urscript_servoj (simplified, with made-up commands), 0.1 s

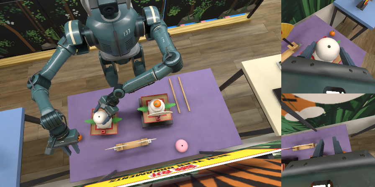R joints 83 44 -59 81 -118 85 29, 643 -303 281, 57 0 -82, 1 -100 0, 29. L joints 102 5 -111 94 -120 27 53, 481 -185 184, 37 -70 -62, -88 -47 1, 76. Torso joints 426. Base. Camera 705 23 1020, -35 5 -94, 21 98 -3
right: servoj([1.4440, 0.7758, -1.0317, 1.4061, -2.0572, 1.4749, 0.5032])
right: rq_move(188)
left: servoj([1.7812, 0.0954, -1.9290, 1.6354, -2.0957, 0.4627, 0.9248])
left: rq_move(78)
set_torso([0.426])
set_base([0.000, 0.000, 0.0000])

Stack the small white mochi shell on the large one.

right: servoj([1.4424, 0.7766, -1.0317, 1.4067, -2.0571, 1.4734, 0.5033])
left: servoj([1.7646, 0.0852, -1.9322, 1.6196, -2.1151, 0.4590, 0.9315])
left: rq_move(83)
